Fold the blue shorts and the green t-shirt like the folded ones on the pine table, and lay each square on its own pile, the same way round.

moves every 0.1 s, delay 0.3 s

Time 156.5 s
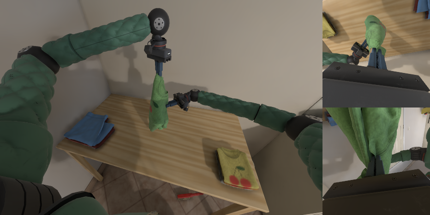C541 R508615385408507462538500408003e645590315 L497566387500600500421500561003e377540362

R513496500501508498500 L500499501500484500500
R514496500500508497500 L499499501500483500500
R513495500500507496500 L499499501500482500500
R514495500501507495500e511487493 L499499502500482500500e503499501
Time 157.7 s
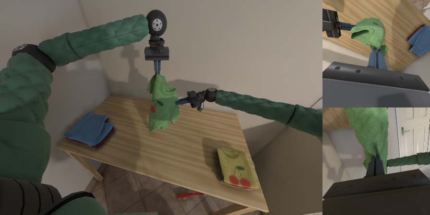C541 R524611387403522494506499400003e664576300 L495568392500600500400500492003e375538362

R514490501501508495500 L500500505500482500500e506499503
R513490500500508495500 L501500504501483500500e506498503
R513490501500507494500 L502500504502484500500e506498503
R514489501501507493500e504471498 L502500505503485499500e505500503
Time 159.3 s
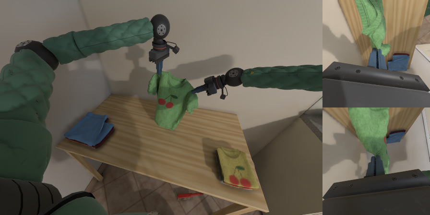C541 R547593393425559530468508406003e670521287 L497571404497599513443509418003e378536363

R509487503501505491500 L502501506505491500500
R508488502501503491500 L502502505505495500500
R508488503501502491500 L502501505505497500500
R509489503501503492500 L503501506505498500500
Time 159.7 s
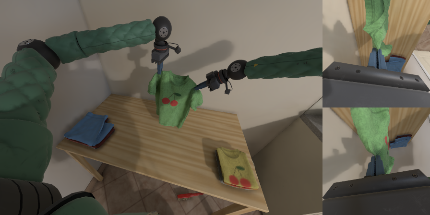C541 R551589395435567536462512408003e664503285 L498572408495598517457513411003e380535364

R508489503501503492500 L504501505505498500500
R508488503501502492500 L504501505505497500500
R508488503501502492500e487487505 L504501505505497500500
R508489502501502492500e489490505 L504501505505497500500
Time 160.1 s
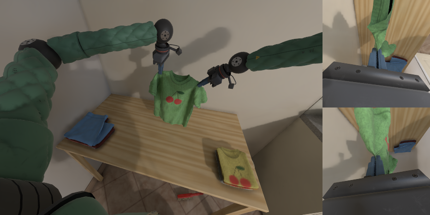C541 R555585396445574539460518410003e657490284 L499573411494597524461520410003e381535365

R507489502501502492500e488490506 L505501504506497500500
R507489503501502492500e487490507 L505500504506497501500
R507490503501503492500e488492507 L504501504505497501500
R506490503501502493500e489494508 L504501503504498500500
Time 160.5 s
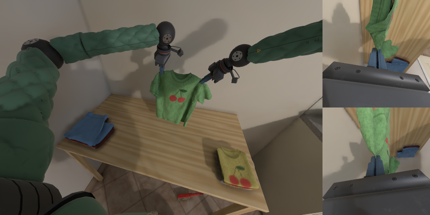C541 R558580398454579541461524411003e651481283 L501575413493595530465526410003e383535366

R504491502501502494500e491497508 L504500502504498500500
R503493501501502495500e495502509 L503500502504498500500
R502495500500501496500e499507509 L502499501
R502496500e501510510 L502499500
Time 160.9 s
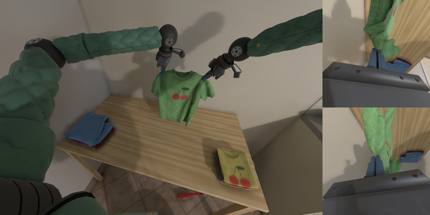C541 R561577400464582543461529413003e647475282 L503576415491593536468531411003e385534366

R501497499500500499500e502510509 L501499499501500500500
Re501509509
hold
hold
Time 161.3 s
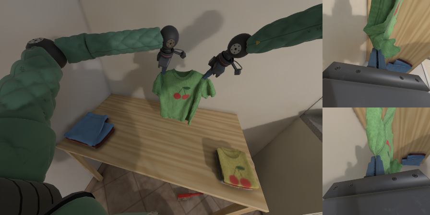C541 R561576401467584544461530413003e647475282 L503576416490592538468534411003e386534367

L500498499
hold
hold
L500498499
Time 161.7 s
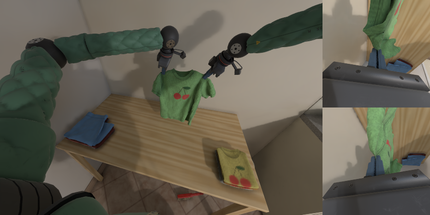C541 R561576400467584544461530413003e647475282 L503576416490592539468534411003e385534367

hold
hold
R499499498
hold
hold
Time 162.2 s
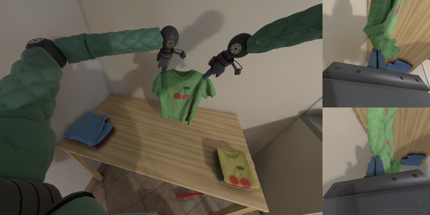C541 R561576400467584544461530413003e647475282 L503576416490592538468534411003e385534367

hold
hold
hold
hold
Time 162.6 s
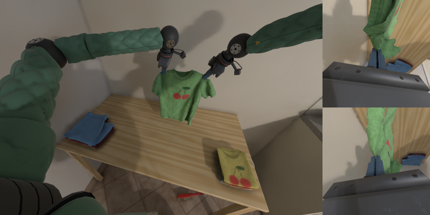C541 R561576400467584544461530413003e646475282 L503576416490592538468534411003e385534367

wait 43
R500499500500499500500e506516511 L500499500500501501500
R501499501499497499500e511524513 L501499501499502501500
R502501504498495499500e515532515 L502500504498503501500
R503501506498493499500e515535517 L502501506498505502500
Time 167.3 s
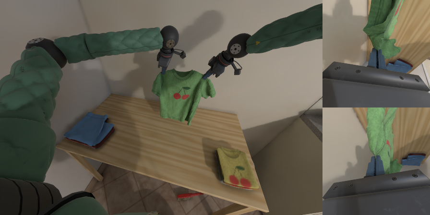C541 R561576400467584544461530413003e647476282 L503576416490592538468534411003e386534367

R503502507497490499500e513536519 L502501507497508502500
R503502508496488499500e509535522 L502501509496509503500
R503503509495486499500e504534524 L502501510496510503500
R503502510495486498500e500531526 L502501511496511503500
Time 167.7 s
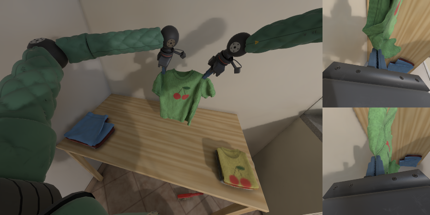C541 R562577403465586538469528409003e653487286 L504576419490593536462530413003e387535367

R503503511495486498500e497529526 L503501510496511503500
R502502511496486498500 L503501511496510503500
R503503510495485498500 L502502511496511503500
R504503510495485498500 L502501511496511503500
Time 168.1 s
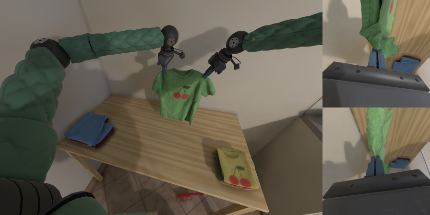C541 R563579408461589523490521403003e654497293 L505578424491595531447522418003e389535368

R504503510495486498500 L502501511496511504500
R504503511495486498500 L502501511496510504500
R504503511495486498500 L502501511496510504500
R505503510495486498500 L502501511496511503500
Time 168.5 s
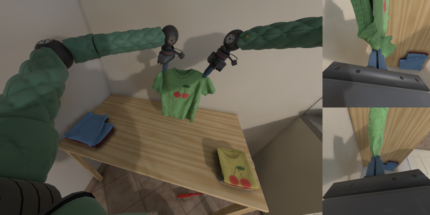C541 R565581413460591508511514402003e652505300 L506579429491596526434514426003e392536369

R504502510496487497500e477514528 L502501510496511503500e517502507
R504501509496487497500e476513528 L502501509496510503500e517501506
R503501507496489498500e477513526 L502500507497508503500
R504501505496491499500 L501500506497506502500
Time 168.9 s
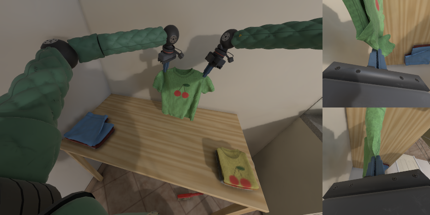C541 R566582417462592495529507405003e646509309 L506580433490597522424507435003e396536371

R503501504498493499500 L501499504498505501500
R503499502499496499500 L501499503499503501500
R501499500499498499500
L500498499500501501500
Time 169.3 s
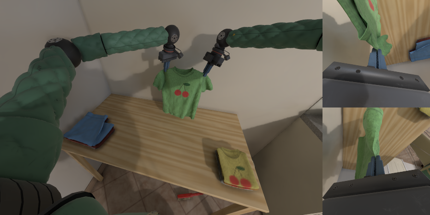C541 R568583420466593485543501410003e641512314 L507581437489598518417501444003e399535371

hold
hold
hold
hold
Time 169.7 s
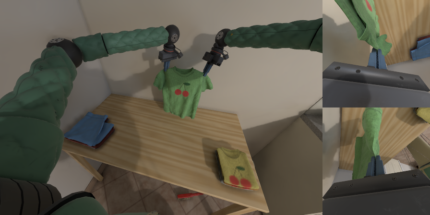C541 R568583421467593483545500411003e640512315 L507581438489598518416500446003e399535372

R502498499
hold
hold
R501499498
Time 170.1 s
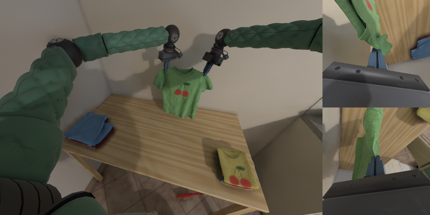C541 R568583421467593483545500411003e640512315 L507581438489598518416500446003e399535372

hold
hold
hold
hold
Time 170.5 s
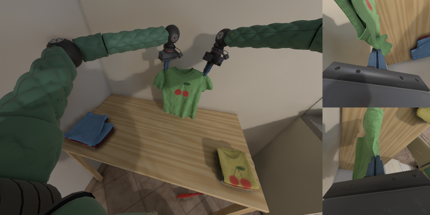C541 R568583421467593483545500411003e640512315 L507581438489598518416500446003e399535372

hold
hold
hold
hold
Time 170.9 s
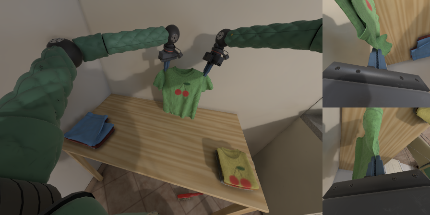C541 R568583421467593483545500411003e640512315 L507581438489598518416500446003e399535372

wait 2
R501498501 L501499501
R501499504 L501499503
R502500508 L502500507500499500500
R503502511501501500500 L503501511
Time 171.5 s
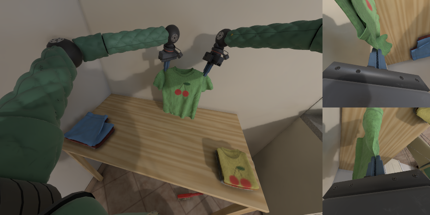C541 R568583422467593483545500411003e640512315 L507581438489598518416500446003e399535372

R503503513 L503503513500499500500
R503504514500501500500 L503504514500499500500
R502505512500501500500 L502505513500499500500
R501506510 L501506511501499500500
